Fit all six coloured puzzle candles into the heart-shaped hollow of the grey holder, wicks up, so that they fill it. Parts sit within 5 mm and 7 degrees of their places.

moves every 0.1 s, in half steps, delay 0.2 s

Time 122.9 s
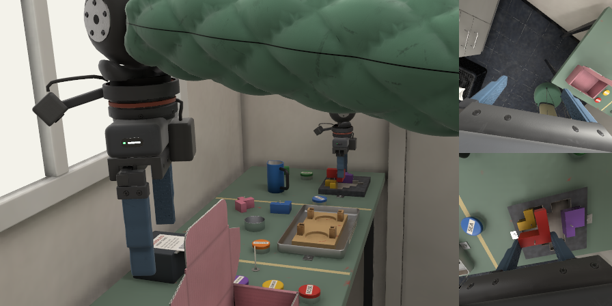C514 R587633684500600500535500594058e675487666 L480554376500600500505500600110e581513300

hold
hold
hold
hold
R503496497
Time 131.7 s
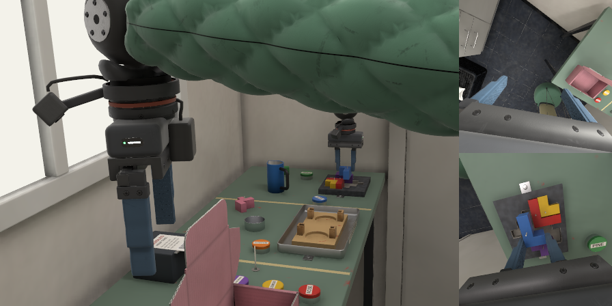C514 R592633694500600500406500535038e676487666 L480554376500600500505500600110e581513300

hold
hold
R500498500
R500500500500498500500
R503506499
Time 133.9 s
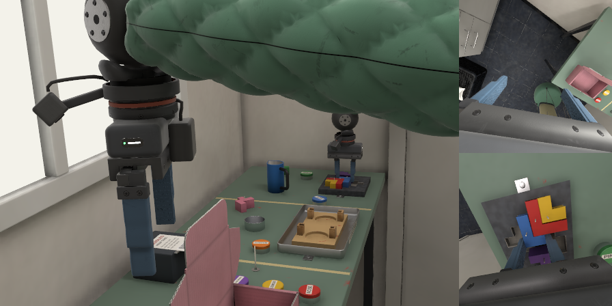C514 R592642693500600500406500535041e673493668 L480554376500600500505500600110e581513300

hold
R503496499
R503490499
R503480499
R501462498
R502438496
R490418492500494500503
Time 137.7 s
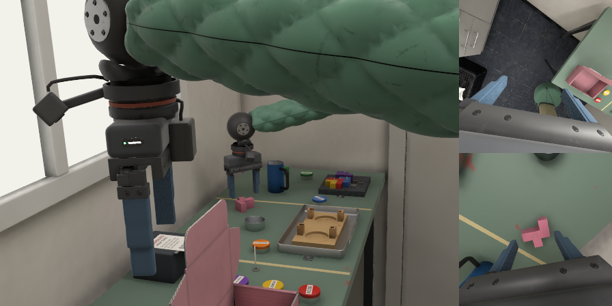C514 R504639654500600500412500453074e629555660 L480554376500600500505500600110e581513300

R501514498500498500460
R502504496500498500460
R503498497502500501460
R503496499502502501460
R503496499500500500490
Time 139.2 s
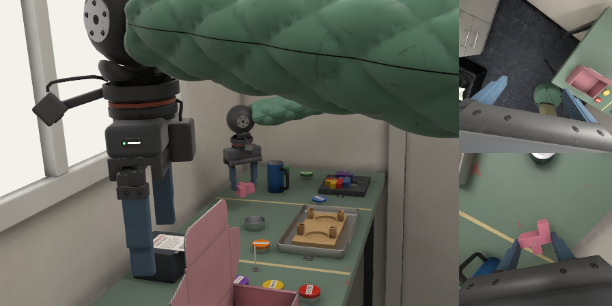C514 R507624655500600500405500468058e633548663 L480554376500600500505500600110e581513300

R575448528500560500500
R585470530500560500500
R590486533500558500500
R592492533498558499500
R592496533498560499500
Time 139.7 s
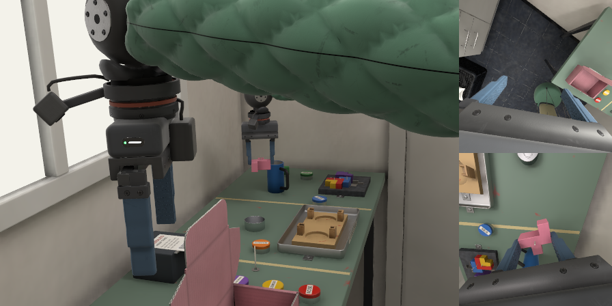C514 R526612662500600501402500520058e650529669 L480554376500600500505500600110e581513300

R592496533500560500500
R594496534500560500500
R592494533500558500500
R592496533500558500500e544430494
R591496531500556500500
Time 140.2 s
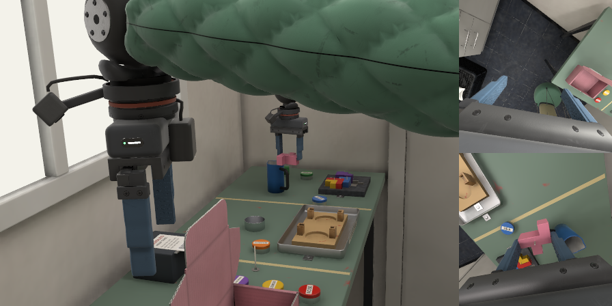C514 R547613670500600500423500564058e666504669 L480554376500600500505500600110e581513300

R592496533500560500500
R590496533498558499500
R590496533500558500500
R592496533500558500500
R591502531500558500500
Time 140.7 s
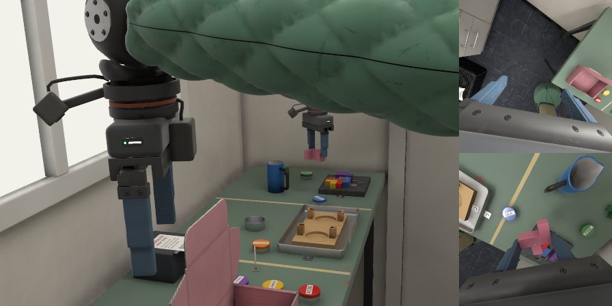C514 R573612680500600500472500596058e676484665 L480554376500600500505500600110e581513300

R590508533500558500500
R583524530500556500500
R569542526500552500500
R553560519500542500500
R534568512500528500500
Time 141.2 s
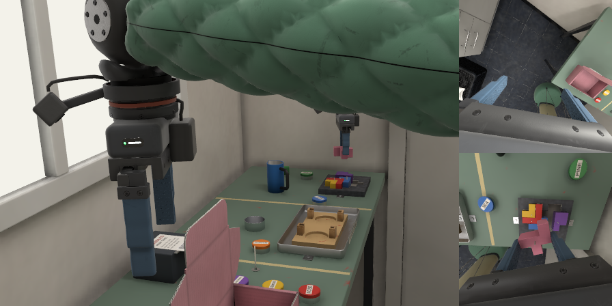C514 R593617687500600500518500598058e681474662 L480554376500600500505500600110e581513300

R518562503
R507546499501504498500
R503524497
R503510497
R503498499
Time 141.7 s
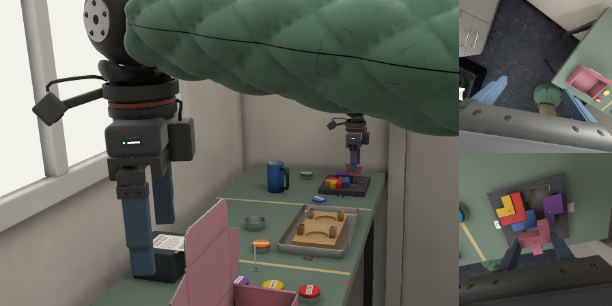C514 R599632690500600500536500593058e677481665 L480554376500600500505500600110e581513300

hold
hold
hold
hold
hold
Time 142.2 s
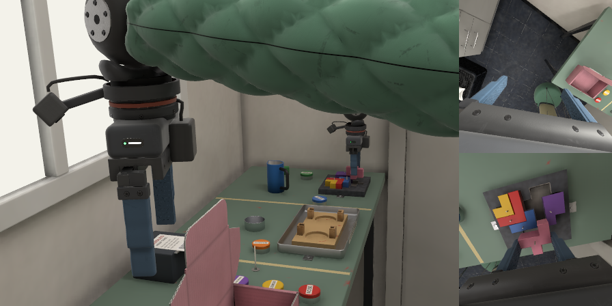C514 R600633690501600500535500594058e677481665 L480554376500600500505500600110e581513300

R502498496
R502500496
R501506498
R503512499
R503518499
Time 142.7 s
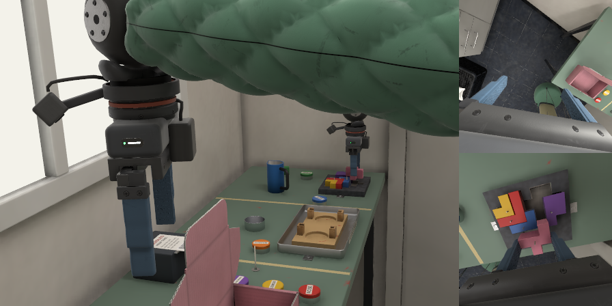C514 R599634690501600500535500594058e677482665 L480554376500600500505500600110e581513300

R503520499
R501520498
R501518498
R503514499
R503508499
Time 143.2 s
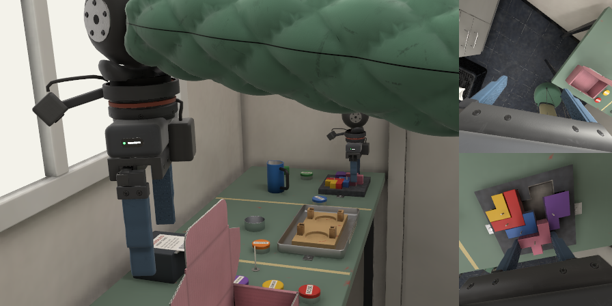C514 R599640690501600500535500594058e675486666 L480554376500600500505500600110e581513300

hold
hold
hold
R502496496499500502510
hold
R503498499
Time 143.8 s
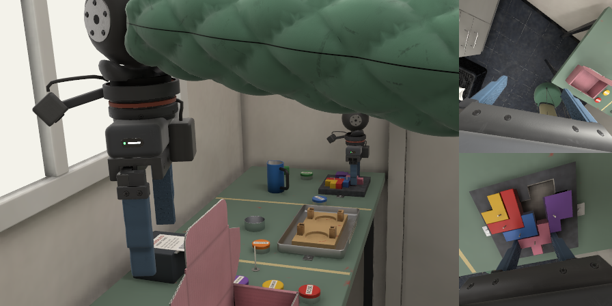C514 R599642690500600500535500594064e675487666 L480554376500600500505500600110e581513300

hold
R503490499
R501480498
R500462500
R497444501
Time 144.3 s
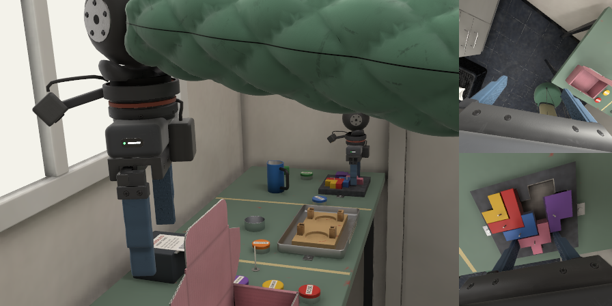C514 R599640690500600499535501594068e675486666 L480554376500600500505500600110e581513300

R483436515502498501497
R460442533500494500500
R437460554501492498500
R417478570500490500496
R408490577500490500491
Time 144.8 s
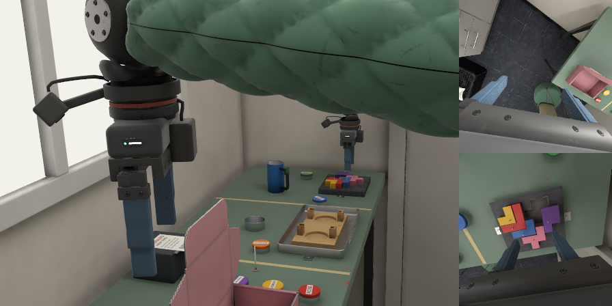C514 R592627697500600500532500595065e676484665 L480554376500600500505500600110e581513300

R407494579500488500500
R405496578502488501500
R408494577502488501500
R407494579502488501500
R405496580502488501500
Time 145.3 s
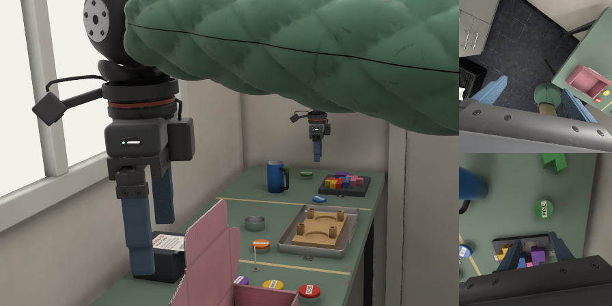C514 R564626720500600499521501598056e666507670 L480554376500600500505500600110e581513300

R408500577504488502497
R408502577504490502500
R420510569502492501500
R432520556502492501500e367594461
R455528536
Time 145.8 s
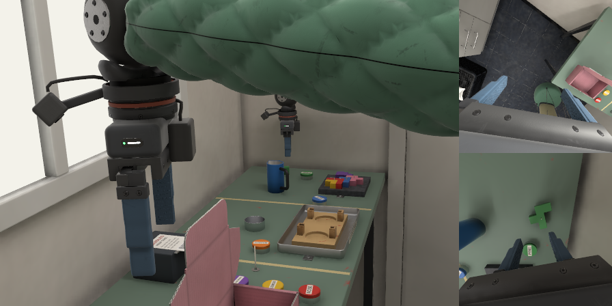C514 R542629740500600498512502599053e642538667 L480554376500600500505500600110e581513300

R478530517504498500500
R496526505
R504514502
R503504499
R503500497
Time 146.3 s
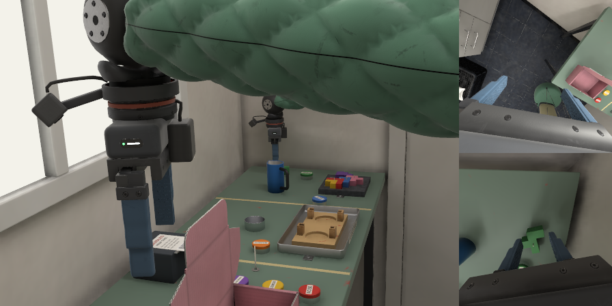C514 R537635744500600500510500599053e628547662 L480554376500600500505500600110e582513300

R502498496
hold
hold
R502502496
R501510498
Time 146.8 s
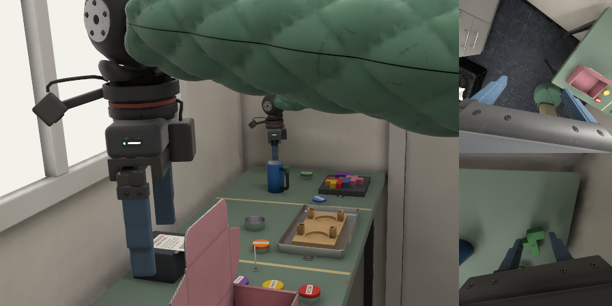C514 R536636744500600500510500599053e628547662 L480554376500600500505500600110e581513300

R499522497
R499528497
R500526496500498500500
R503514497500498500460
R505502498502500501460
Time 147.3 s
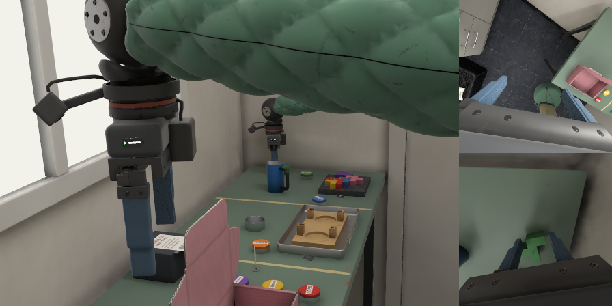C514 R536643744500600500509500600053e624551659 L480554376500600500505500600110e581513300

R504496495502500501460
R504494495500500500490
R503494497500500500490
R503484497500500500490
R503470497
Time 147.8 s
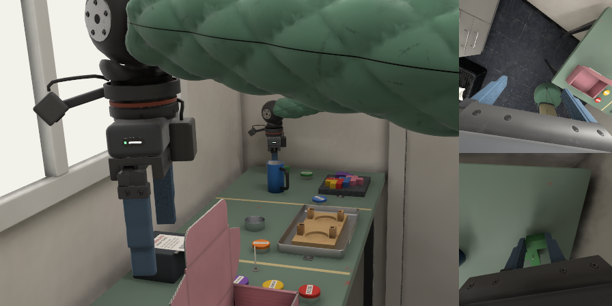C514 R536643744500600500509500600038e624552659 L480554376500600500505500600110e581513300

R507442494500502500500
R515422489500504500500
R538414470499508502500
R561420451499512502500
R583446435499514502500
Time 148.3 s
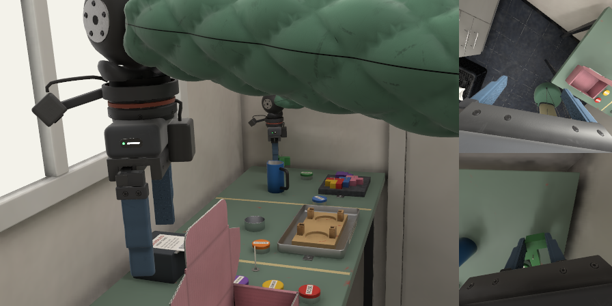C514 R539629741500600500512500599038e636542665 L480554376500600500505500600110e581513300

R595472420498514499500
R601488412498516499500
R602494410497516501500
R601500412497516501500e560398496
R600506415498516499500
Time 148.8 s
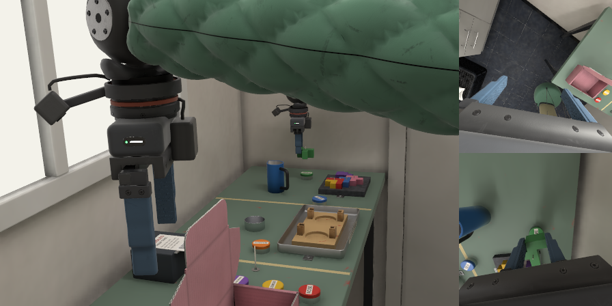C514 R562622721500600501525499597038e663509670 L480554376500600500504500600110e581513300

R586518427498512499500
R571530443498510499500
R542540465
R519540484
R507528494
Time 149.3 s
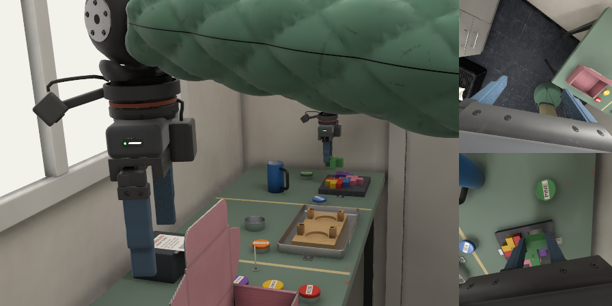C514 R581629705500600500535500594038e672493668 L480554376500600500505500600110e581513300

R501512498
R501500498
hold
hold
hold
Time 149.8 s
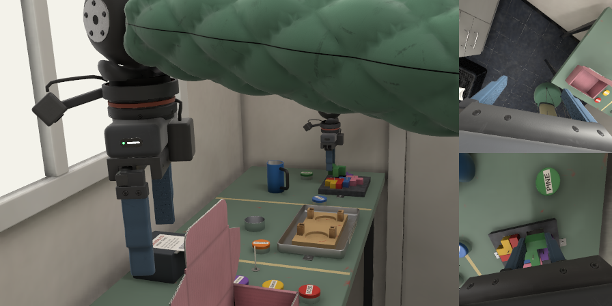C514 R582633705500600500535500594038e671496668 L480554376500600500505500600110e581513300

R501498498
R501502498
R501506498
R501510498500498500500
R503516497
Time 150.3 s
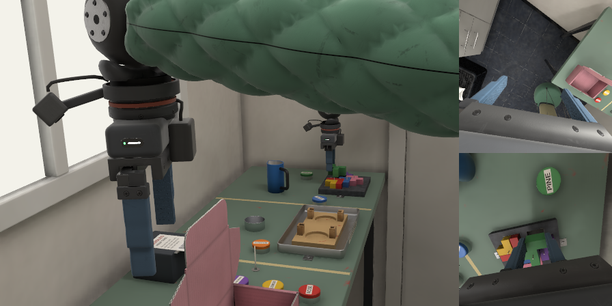C514 R581634705500600500535500594038e671496668 L480554376500600500505500600110e581513300

R503518497
R503520497
R503520499
R503514499
R503508499
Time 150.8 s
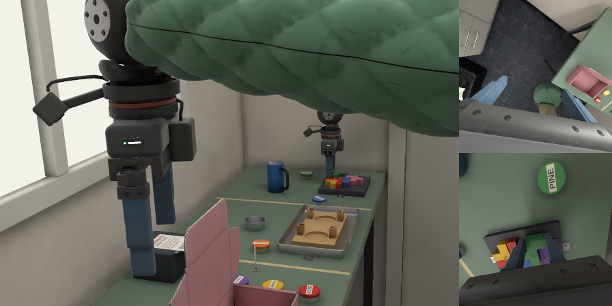C514 R582640704500600500534500594038e669500669 L480554376500600500505500600110e581513300

hold
hold
hold
R501496498500500500510
hold
hold
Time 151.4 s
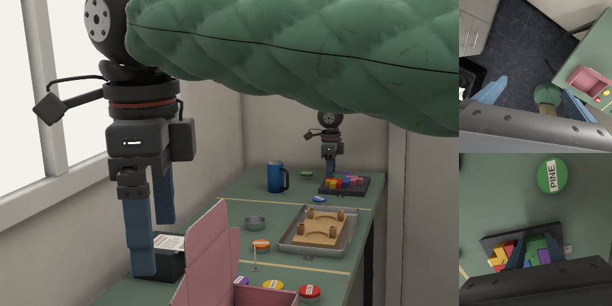C514 R582642705500600500534500594038e669501669 L480554376500600500505500600110e581513300

hold
R503490497
R503480497
R503460499
R503436499
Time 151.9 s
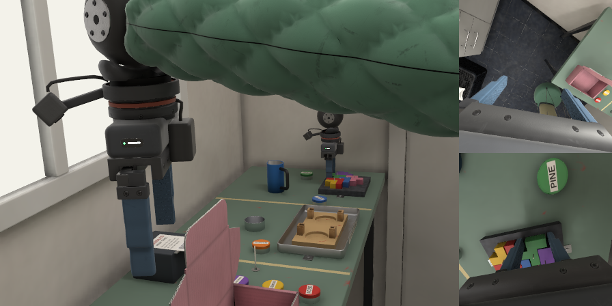C514 R582640704501600500534500594048e669500669 L480554376500600500505500600110e581513300

R505410493501500503540
R509390482499500502540
R519384465500500500540
R530394443500500500540
R537414425500500500530
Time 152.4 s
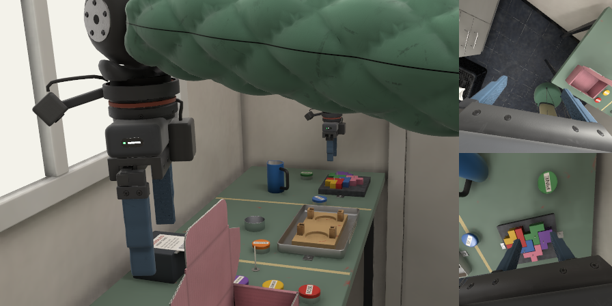C514 R583618701500600500534500594080e677484665 L480554376500600500505500600110e581513300

R540442417
R539466421
R534482434
R527492450
R518496466
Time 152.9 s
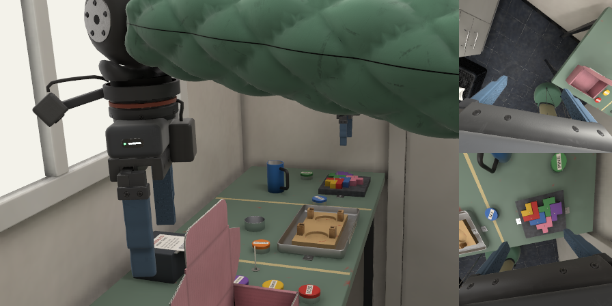C514 R592604682500600501534499594110e685466658 L480554376500600500505500600110e581513301

R510498480
R506496492
hold
R503496497
hold
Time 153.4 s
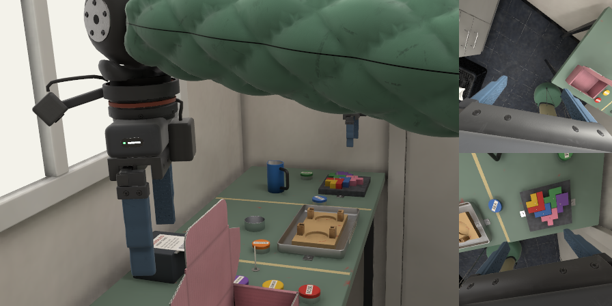C514 R594604678500600500534500594110e686463657 L480554376500600500505500600110e581513301

hold
hold
hold
hold
hold
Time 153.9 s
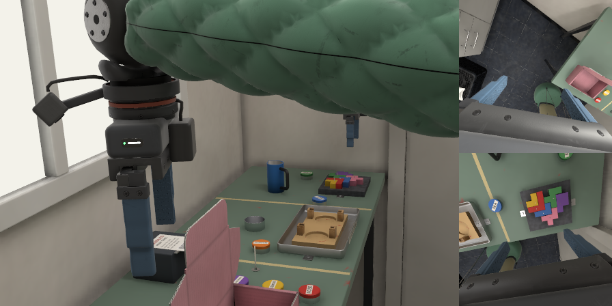C514 R595604677500600500534500594110e686463657 L480554376500600500505500600110e581513300

hold
hold
hold
hold
hold
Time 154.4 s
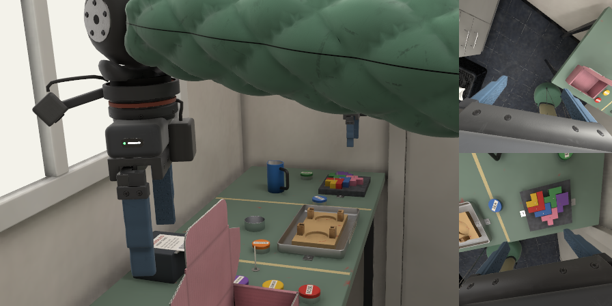C514 R595604677500600500534500594110e686463657 L480554376500600500505500600110e581513300

done
